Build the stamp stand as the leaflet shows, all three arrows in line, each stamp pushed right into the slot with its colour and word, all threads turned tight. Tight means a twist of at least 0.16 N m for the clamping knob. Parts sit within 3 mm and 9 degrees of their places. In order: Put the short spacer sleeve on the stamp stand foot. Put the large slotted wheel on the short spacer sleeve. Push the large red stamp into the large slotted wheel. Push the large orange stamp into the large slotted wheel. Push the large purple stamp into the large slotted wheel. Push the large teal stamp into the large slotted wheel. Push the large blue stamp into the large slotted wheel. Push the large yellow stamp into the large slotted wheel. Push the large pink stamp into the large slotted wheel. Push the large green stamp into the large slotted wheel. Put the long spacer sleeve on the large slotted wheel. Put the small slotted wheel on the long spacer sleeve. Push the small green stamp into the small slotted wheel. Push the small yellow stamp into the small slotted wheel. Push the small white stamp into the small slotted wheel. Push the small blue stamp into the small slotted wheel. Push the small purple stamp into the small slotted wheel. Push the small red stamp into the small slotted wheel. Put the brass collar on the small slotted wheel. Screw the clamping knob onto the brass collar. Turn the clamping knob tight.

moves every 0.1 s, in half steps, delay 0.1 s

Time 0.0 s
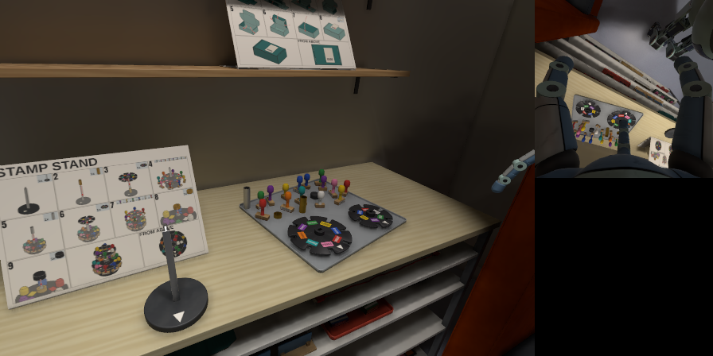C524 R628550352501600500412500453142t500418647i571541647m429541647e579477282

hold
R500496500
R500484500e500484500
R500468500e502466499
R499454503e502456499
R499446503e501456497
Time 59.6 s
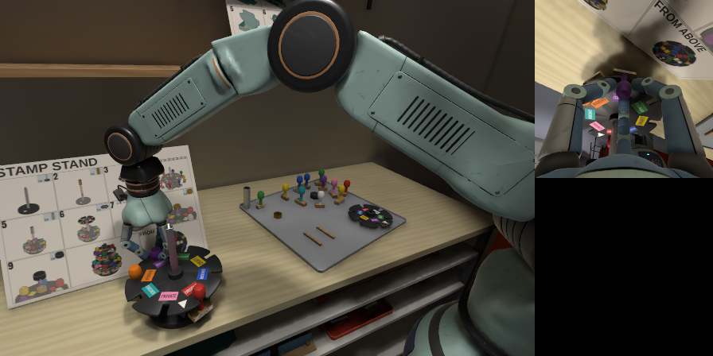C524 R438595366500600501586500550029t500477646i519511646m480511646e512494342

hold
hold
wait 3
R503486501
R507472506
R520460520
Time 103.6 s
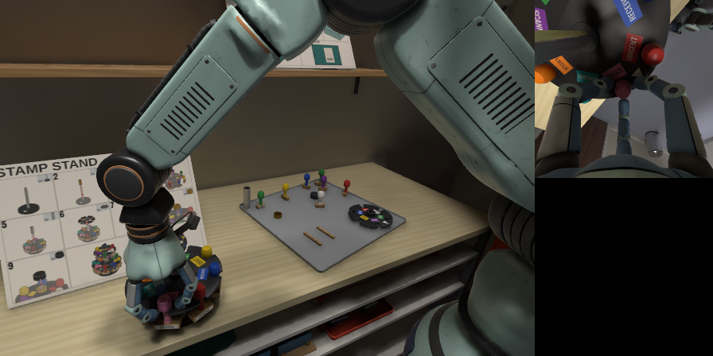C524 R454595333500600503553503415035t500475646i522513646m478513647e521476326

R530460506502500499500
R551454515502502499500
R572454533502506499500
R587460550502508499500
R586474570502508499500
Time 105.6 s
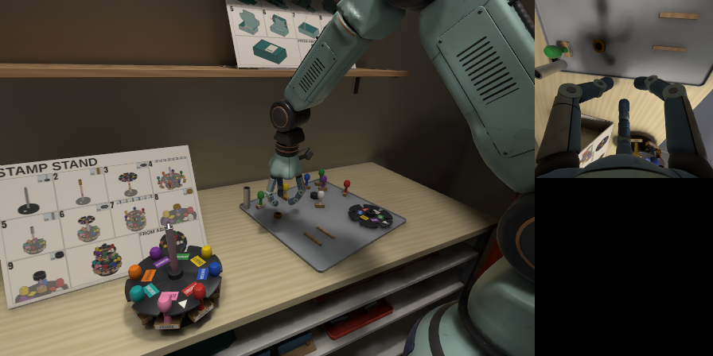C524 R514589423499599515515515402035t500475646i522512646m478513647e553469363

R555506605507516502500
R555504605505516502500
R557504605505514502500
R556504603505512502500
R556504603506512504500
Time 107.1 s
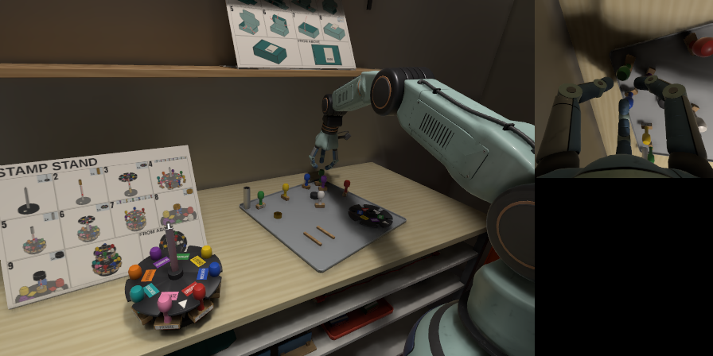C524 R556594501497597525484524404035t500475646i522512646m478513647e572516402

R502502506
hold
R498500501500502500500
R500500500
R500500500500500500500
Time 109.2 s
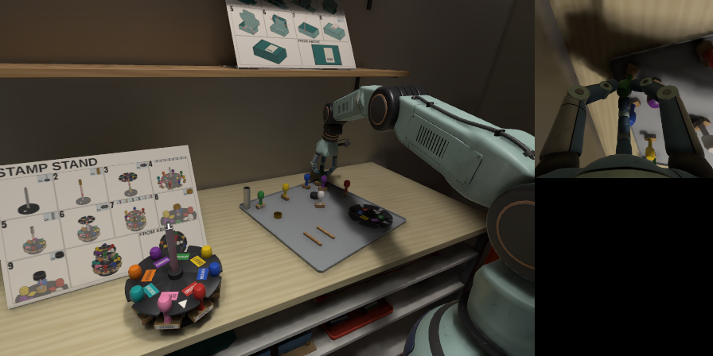C524 R557601503496597524483523404019t500482646i515509646m485509646e572521404

hold
Rm513493493
hold
hold
R500484496
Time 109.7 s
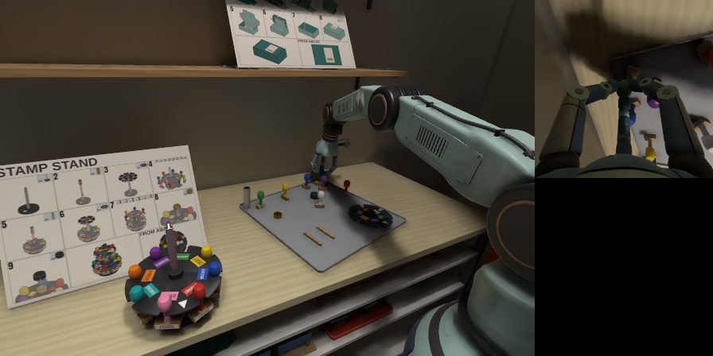C524 R557601503496597524483523404018t500483646i515508646m485509646e572522404

R498466490502500499500
R495446481511500502500
R491434469520500503500
R481426456520502503500
R466432444516502503500
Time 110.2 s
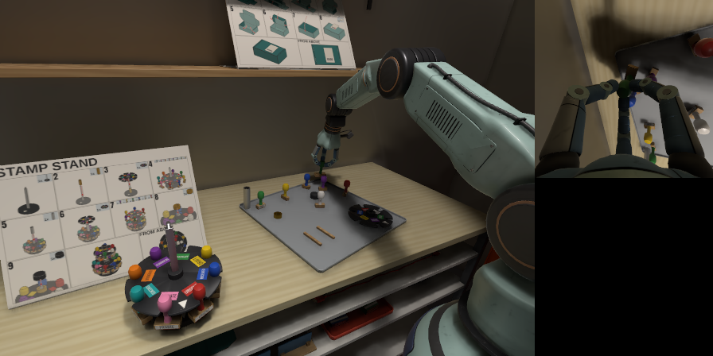C524 R554586497495593536482535408018t500483646i515508646m485509646e571496394

R445444433
R429458424496500500500
R421472421487502499500
R418486418484502497500
R415494417484500497500
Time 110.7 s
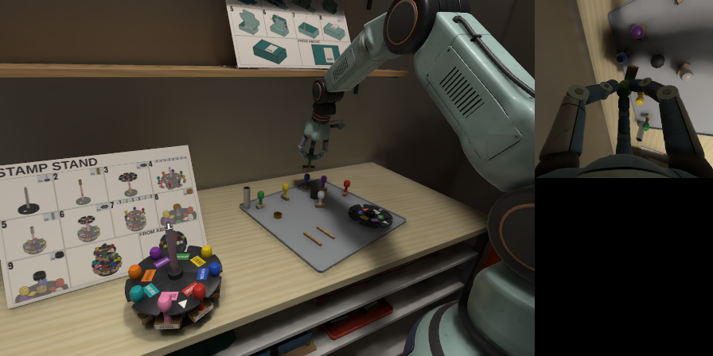C524 R536576476495594534481533407018t500483646i515508646m485509646e563480380

R414498415484500497500
R419502415487502499500
R419504411489502500500
R420502408
R423504409
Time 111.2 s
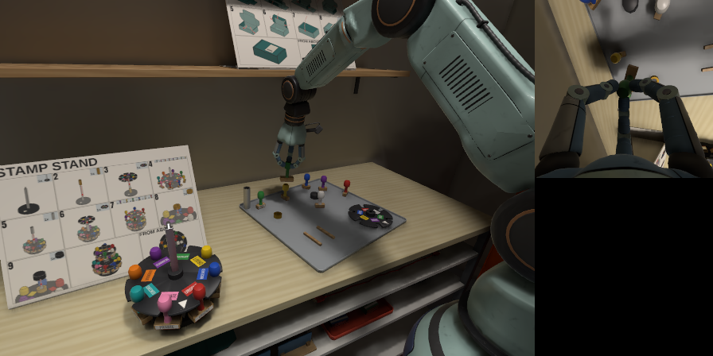C524 R511576449497597525481524405018t500483646i515508646m485509646e553474370

R425504409
R425506409497502499500
R424508407
R425514409i485493492m512492493
R423514409
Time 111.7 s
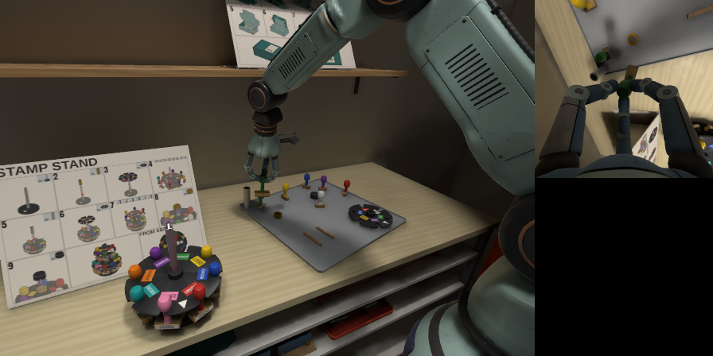C524 R492578426498597525480524405018t500483646i515509646m485509646e545471358

R424516411500502500500
R421520410
R422524412
R423526416
R424526418499500503500
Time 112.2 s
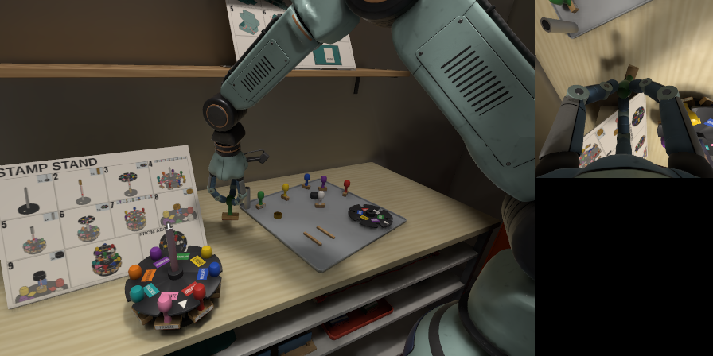C524 R470584402498597525479524405018t500483646i514509646m485508646e533474349

R424530418
R428530422
R442528436
R458524450
R472520466i486491492m513494493
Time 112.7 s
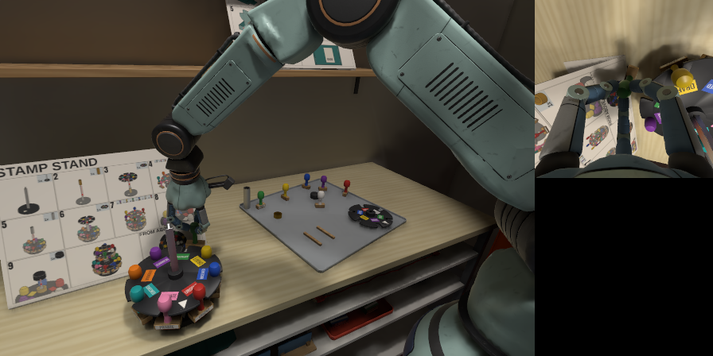C524 R453592383497597525478524405018t500483646i514509646m485508646e522481342

R484516476
R493510488
hold
hold
hold
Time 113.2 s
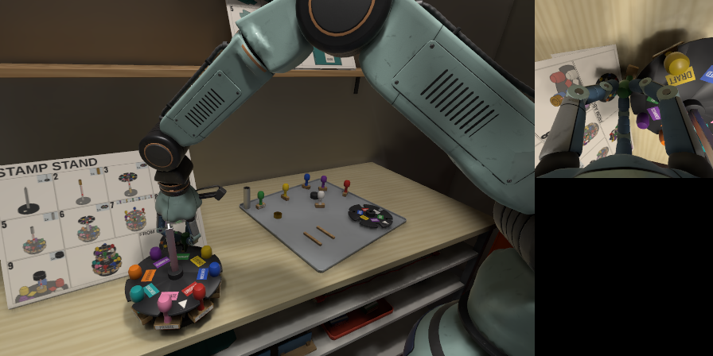C524 R451594379497597525478523405018t500483646i515508646m485509646e520483341

R500500496501500497500
R500500487502500495500
R500500478502500495500
R503500473
R502502476
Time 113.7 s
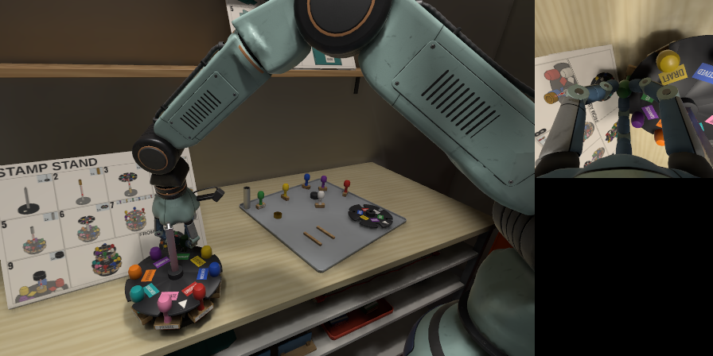C524 R451594375500597526479525406018t500483646i515508646m485509646e519483339

R502504482t500507496i489494494m509495495
R501502491t500503499i496498498m503498499
Rt500499500i501500500m499500500
R500500500t500497500i503501500m498502500
Rt500495500i504502500m496503500
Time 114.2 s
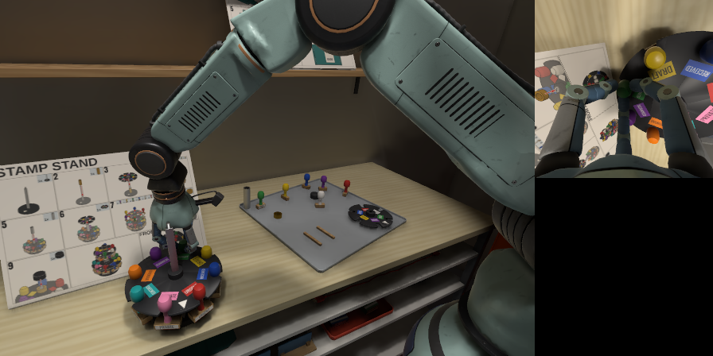C524 R451594373500597526479525406023t500480646i517509646m483510646e519482338

Rt500493500i506504500m494504500
hold
hold
hold
hold
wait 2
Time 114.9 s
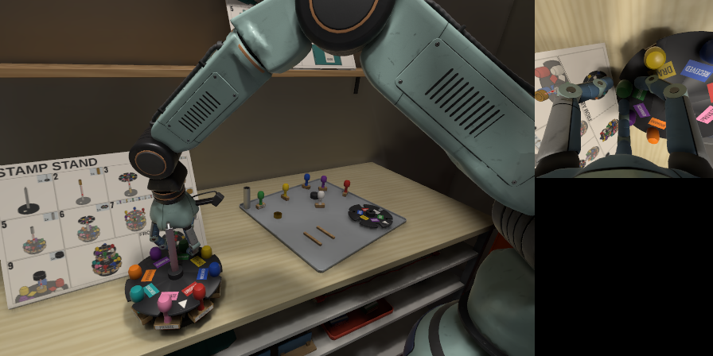C524 R451594373500597526479525406036t500474646i523513646m477513646e519482338

R501486504t500502500i498499500m502499500
R508472510t500506499i493496498m507496498
R521464528t500502499i497498499m502499499
R536466544t500498501i502501501m498501501
R553488555
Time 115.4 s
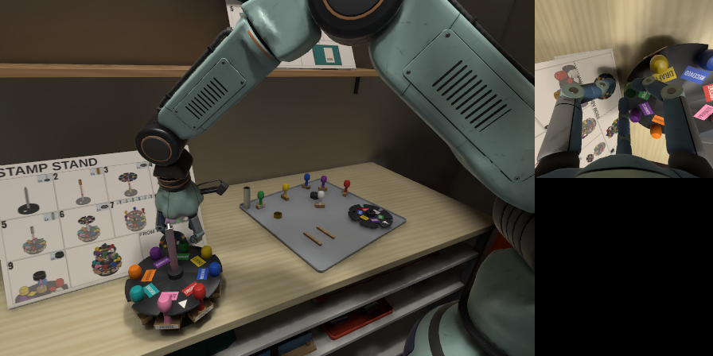C524 R456587379500597526479525406030t500477646i519511645m480512645e524478340

R566514556t500498501
R564534551
R555542550497500499500
R550542569493502498500
R545532592489502500500
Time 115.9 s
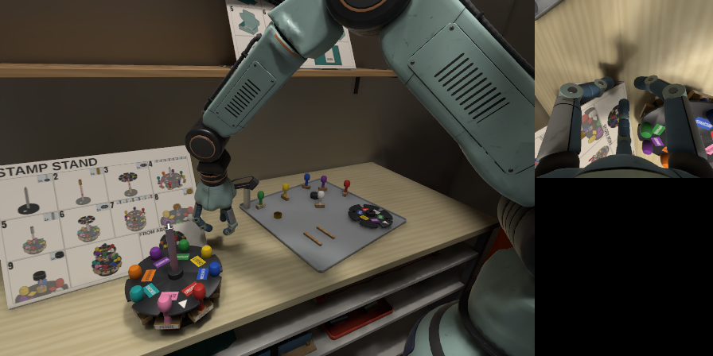C524 R472596394500597523479523405035t500475647i522513647m478513647e529477349

R539516609487502500500
R529500615485502501500
R521490618485502501500
R517484618485502501500
R515482618487502500500
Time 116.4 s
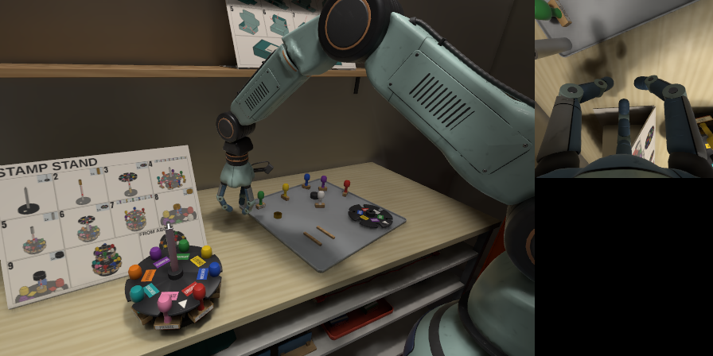C524 R480596426500600509477509403035t500475647i522513647m478513647e533488368

R513482615487500500500
R509482603489500500500
R506486590494502500500
R503494565496502501500
R503502542498500501500
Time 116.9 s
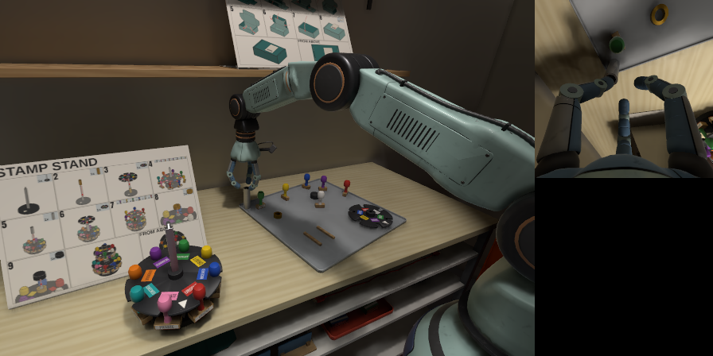C524 R483592451500600499476499403035t500475647i522513647m478513647e534511384

R499502520
hold
hold
hold
R501514502
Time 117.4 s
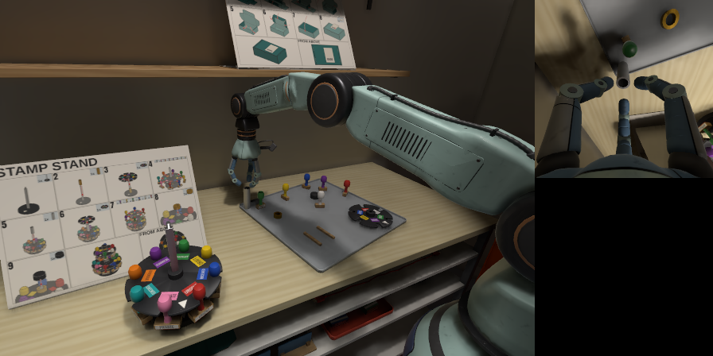C524 R483592453500600499476499403035t500475647i522513647m478513647e534515385

R501530502t500501500i499499500m501499500
R501534502t500505498i494497498m505497498
R500530500t500501500i499500500m501500500
R500518500502500499500t500505499i494497498m506497498
Rt500499501i501500501m499501501
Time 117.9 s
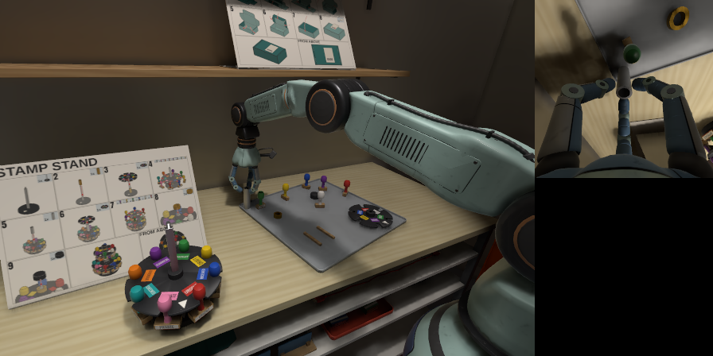C524 R483600454501600500476500403028t500478646i519511646m481511646e533518386

Rm499500501
Rt500504501i498498501m502499501
R500500500t500505500i496498500
Rt500506500i495498500m504497500
Rt500504500i496498500m504497500
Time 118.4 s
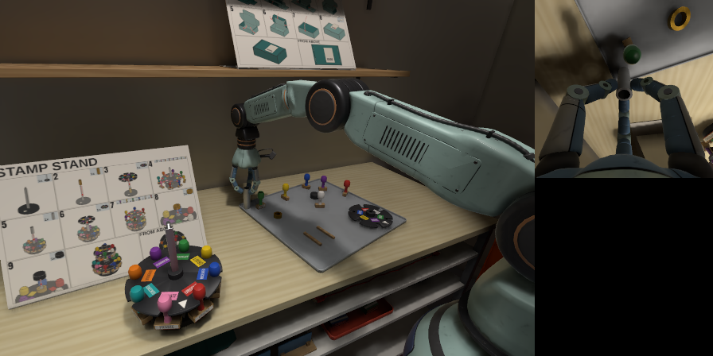C524 R483600454501600500476500403022t500482647i516510647m483510647e533518386

Rt500503498i496497498m504498498
Rt500508495i490494494m510495494
Rt500512494i485491491m515492491
Rt500513494i485491491m516491491
hold
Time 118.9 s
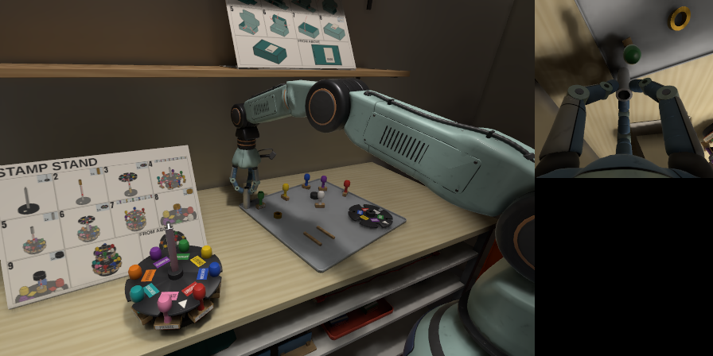C524 R483600454501600500476500403018t500484646i515509646m484509646e533518386

hold
R498488490
R495476474
R491464452503500501500
R486454430505500502500
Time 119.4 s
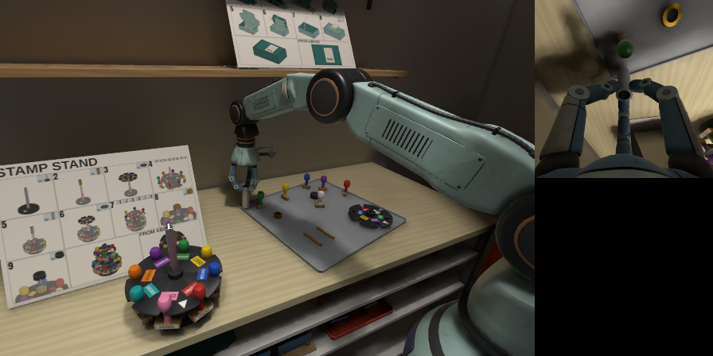C524 R482595448500600501476501403018t500484646i514509646m484509646e533508382

R484444412504500505500
R482442402503500503500
R480440401500502500500
R477440400
R478440403497500497500
